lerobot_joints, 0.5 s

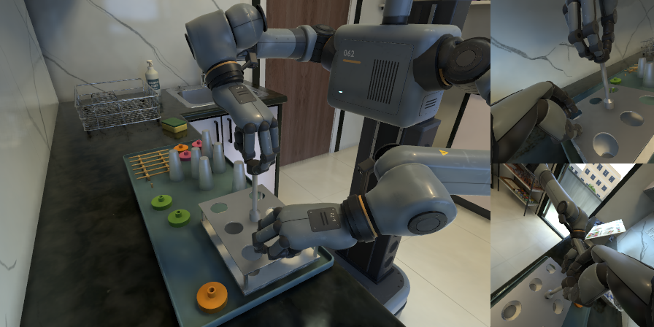R joints 88 31 -64 76 109 -68 -32, 591 106 194, 1 0 -100, -4 100 0, 21, tips 16 28 123, 25 65 125, 6 66 125, -13 40 65. L joints 24 68 -29 110 83 -33 12, 615 197 82, 12 -49 -86, -87 36 -33, 22, tips 17 -27 124, 25 -66 125, 6 -67 124, -13 -40 67. Torso joints 627. Base. Camera 852 462 428, -49 -73 -48, -82 57 -2
{"right_j1.pos": 88.4, "right_j2.pos": 31.1, "right_j3.pos": -63.6, "right_j4.pos": 76.4, "right_j5.pos": 108.6, "right_j6.pos": -67.5, "right_j7.pos": -31.9, "right_grip.pos": 22, "right_thumb_x.pos": 16.4, "right_thumb_y.pos": 28.4, "right_thumb_z.pos": 123.4, "right_index_x.pos": 25.2, "right_index_y.pos": 65.4, "right_index_z.pos": 125.0, "right_middle_x.pos": 5.6, "right_middle_y.pos": 66.2, "right_middle_z.pos": 124.7, "right_ring_x.pos": -13.2, "right_ring_y.pos": 40.3, "right_ring_z.pos": 64.5, "left_j1.pos": 23.9, "left_j2.pos": 67.6, "left_j3.pos": -28.7, "left_j4.pos": 110.3, "left_j5.pos": 83.1, "left_j6.pos": -32.9, "left_j7.pos": 11.8, "left_grip.pos": 23, "left_thumb_x.pos": 16.6, "left_thumb_y.pos": -27.3, "left_thumb_z.pos": 123.7, "left_index_x.pos": 25.2, "left_index_y.pos": -66.0, "left_index_z.pos": 124.7, "left_middle_x.pos": 5.6, "left_middle_y.pos": -66.5, "left_middle_z.pos": 124.4, "left_ring_x.pos": -13.1, "left_ring_y.pos": -40.3, "left_ring_z.pos": 66.6, "t1.pos": 626.9, "forward.pos": 0.0, "left.pos": 0.0, "turn_left.pos": 0.0}

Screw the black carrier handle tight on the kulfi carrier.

{"right_j1.pos": 94.6, "right_j2.pos": 39.5, "right_j3.pos": -79.1, "right_j4.pos": 99.4, "right_j5.pos": 72.6, "right_j6.pos": -58.3, "right_j7.pos": 49.6, "right_grip.pos": 6, "right_thumb_x.pos": 18.4, "right_thumb_y.pos": 45.2, "right_thumb_z.pos": 118.5, "right_index_x.pos": 24.2, "right_index_y.pos": 55.8, "right_index_z.pos": 121.9, "right_middle_x.pos": 5.6, "right_middle_y.pos": 56.6, "right_middle_z.pos": 121.2, "right_ring_x.pos": -13.2, "right_ring_y.pos": 40.3, "right_ring_z.pos": 60.3, "left_j1.pos": 23.7, "left_j2.pos": 67.4, "left_j3.pos": -29.0, "left_j4.pos": 110.1, "left_j5.pos": 83.0, "left_j6.pos": -32.8, "left_j7.pos": 11.6, "left_grip.pos": 32, "left_thumb_x.pos": 13.8, "left_thumb_y.pos": -18.4, "left_thumb_z.pos": 123.8, "left_index_x.pos": 25.2, "left_index_y.pos": -66.2, "left_index_z.pos": 124.7, "left_middle_x.pos": 5.6, "left_middle_y.pos": -66.6, "left_middle_z.pos": 124.4, "left_ring_x.pos": -13.1, "left_ring_y.pos": -40.7, "left_ring_z.pos": 66.7, "t1.pos": 626.7, "forward.pos": 0.0, "left.pos": 0.0, "turn_left.pos": 0.0}
